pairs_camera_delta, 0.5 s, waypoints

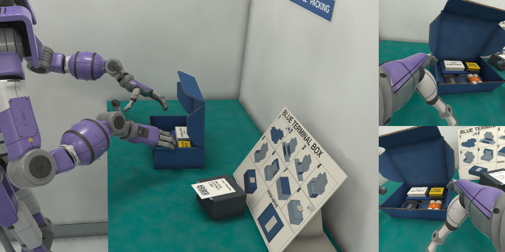R -138 52 1487, -4 36 93, 100 5 2, 96, tips 15 -34 108, 21 128 109, 4 128 110, -12 129 107. L -170 -58 1701, 13 96 -25, -96 7 -26, 96, tips 15 34 108, 21 -127 109, 4 -128 110, -12 -128 107. Base. Camera 1646, 6 -89 -45

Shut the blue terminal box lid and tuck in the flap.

R: position x=+40 y=-7 z=-69 rotation rx=-5.6 ry=-2.6 rz=-5.8 thumb thumb_x=+0 thumb_y=+14 thumb_z=+10 index index_x=+0 index_y=-23 index_z=+16 middle middle_x=+0 middle_y=-23 middle_z=+15 ring ring_x=+0 ring_y=-23 ring_z=+15 | L: position x=+27 y=-61 z=+43 rotation rx=+6.4 ry=+5.5 rz=+0.1 thumb thumb_x=+0 thumb_y=-15 thumb_z=+10 index index_x=+0 index_y=+23 index_z=+16 middle middle_x=+0 middle_y=+23 middle_z=+16 ring ring_x=+0 ring_y=+23 ring_z=+15 | base forward=+0 left=+0 turn_left=+0.0
